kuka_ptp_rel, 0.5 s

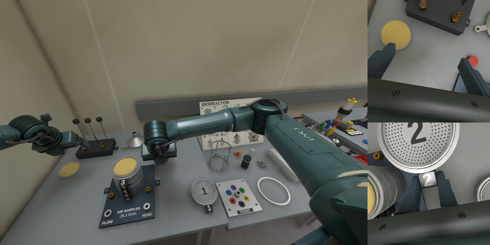R joints 86 26 -95 107 -119 85 93, 483 -70 152, 39 -7 -92, -17 -99 0, 25. L joints 94 42 -107 79 -104 53 42, 647 265 164, 50 -2 -86, -3 -100 0, 100. Torso joints 484. Base. Camera 113 -30 571, 78 -28 -56, -34 -94 0

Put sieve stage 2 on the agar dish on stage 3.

R: PTP_REL {A1 1.62, A2 -6.51, A3 2.35, A4 1.22, A5 2.57, A6 5.51, A7 5.71}
R: GRIP(15.3)
L: PTP_REL {A1 -11.18, A2 -5.08, A3 1.90, A4 -22.12, A5 4.20, A6 -11.47, A7 -12.05}
